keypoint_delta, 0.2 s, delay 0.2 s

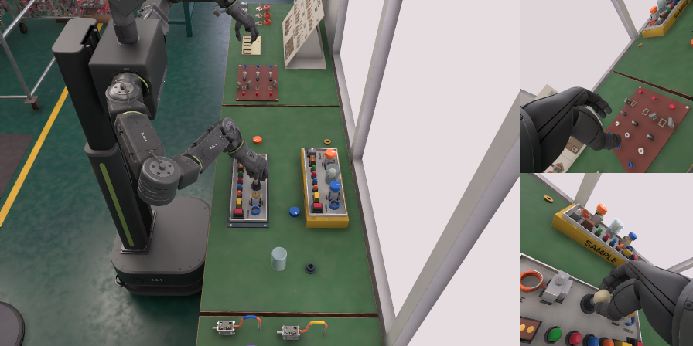R -4 1029 936, 1 100 0, 96 -1 -28, 18, tips 12 23 104, 20 53 105, 5 53 105, -8 35 51, -18 34 46. L -49 900 1544, 0 100 0, -96 0 26, 36, tips 13 -15 105, 20 -64 106, 6 -64 105, -9 -34 55, -18 -33 50. Base. Camera 1090, 0 74 68, 100 -1 0

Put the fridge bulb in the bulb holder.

R500501501495499499504499498t500499500i500501500m500501500r500500500l500500499 L500500500495500501504499498t499501500r500500500l500500500 B500500500
